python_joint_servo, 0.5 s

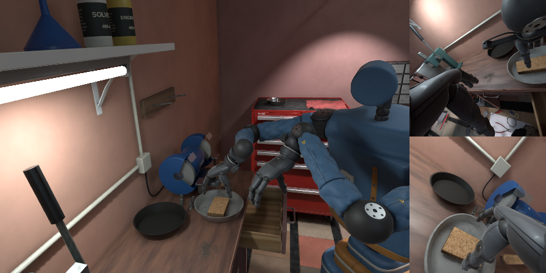R joints 84 45 -71 111 42 -107 96, 592 -268 222, 0 0 -100, 74 -68 0, 61, tips 17 -6 123, 28 99 125, 6 44 75, -13 40 67. L joints 93 4 -68 109 47 -116 86, 496 -47 316, 0 0 -100, -100 0 0, 96, tips 17 13 122, 29 -106 123, 6 -107 125, -18 -107 121. Torso joints 214. Camera 903 599 790, -28 -90 -34, -95 32 -5
right.servo_j([1.459, 0.778, -1.231, 1.932, 0.732, -1.872, 1.683])
right.gripper.move(0.061)
right.move_thumb(0.017, -0.006, 0.123)
right.move_index(0.028, 0.099, 0.125)
right.move_middle(0.006, 0.044, 0.075)
right.move_ring(-0.013, 0.040, 0.067)
left.servo_j([1.616, 0.066, -1.195, 1.908, 0.813, -2.023, 1.497])
left.gripper.move(0.096)
left.move_thumb(0.017, 0.013, 0.122)
left.move_index(0.029, -0.106, 0.123)
left.move_middle(0.006, -0.107, 0.125)
left.move_ring(-0.018, -0.107, 0.121)
torso.move(0.214)

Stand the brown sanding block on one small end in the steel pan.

right.servo_j([1.398, 0.670, -1.296, 1.811, 0.633, -1.809, 1.726])
right.gripper.move(0.056)
right.move_thumb(0.017, -0.004, 0.124)
right.move_index(0.028, 0.095, 0.125)
right.move_middle(0.006, 0.044, 0.074)
right.move_ring(-0.013, 0.041, 0.067)
left.servo_j([1.614, 0.067, -1.197, 1.909, 0.811, -2.021, 1.497])
torso.move(0.215)
